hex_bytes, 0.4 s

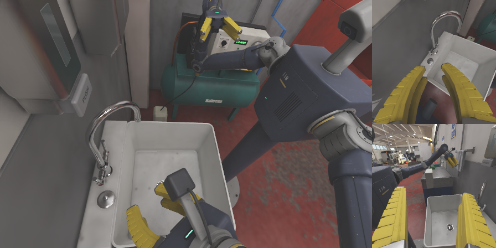R 190 293 646, 6 7 -100, -98 18 -5, 110. L -3 336 56, -49 73 47, 73 5 68, 36. Camera 1623, 15 80 59, 98 -18 0

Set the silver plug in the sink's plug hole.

8008008008008008000026B1621C0C71267186CB07
